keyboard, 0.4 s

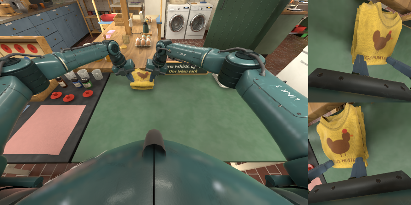R -17 391 513, -30 94 14, 95 30 4, 0. L -134 391 510, 29 95 13, 96 -29 -2, 0. Base. Head 0 50. Camera 464, 0 77 64, 100 0 0

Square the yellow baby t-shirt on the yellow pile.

R> f5 L> f4 w1
